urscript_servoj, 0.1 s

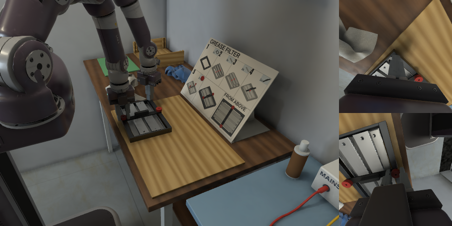R joints -47 44 36 85 1 15 141, 315 87 57, -1 0 -100, -100 9 1, 25. L joints -1 48 34 79 0 19 -147, 467 185 56, 1 0 -100, 54 -84 0, 0. Torso joints 805. Base. Camera 140 -712 613, 35 75 -56, 91 -42 0
servoj([-0.8237, 0.7698, 0.6349, 1.4837, 0.0178, 0.2541, 2.4645]) # right
rq_move(188) # right
servoj([-0.0119, 0.8358, 0.5904, 1.3717, -0.0013, 0.3347, -2.5608]) # left
rq_move(255) # left
set_torso([0.805])
set_base([0.000, 0.000, 0.0000])

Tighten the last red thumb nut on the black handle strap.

servoj([-0.8256, 0.7699, 0.6343, 1.4836, 0.0145, 0.2560, 2.4693]) # right
rq_move(136) # right
servoj([-0.0116, 0.8379, 0.5888, 1.3693, 0.0016, 0.3376, -2.5638]) # left
rq_move(146) # left
set_base([0.000, 0.000, 0.0002])
